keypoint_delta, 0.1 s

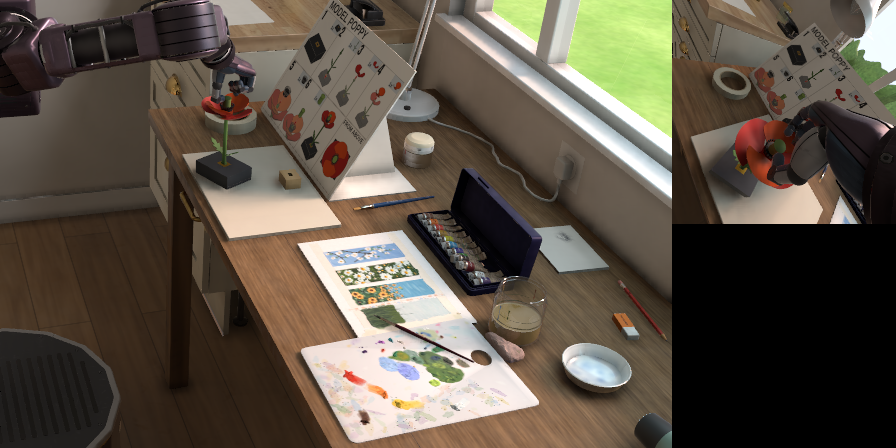R -123 818 1796, -2 100 6, 62 -3 78, 16, tips 14 19 91, 14 60 92, 6 37 62, -9 33 55, -18 32 49. Base. Camera 992, 5 51 86, 100 -10 0

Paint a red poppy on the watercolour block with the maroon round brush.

R500486499497501497502501504t500500500i500500500m500500500r500500500l500500501 B500500500
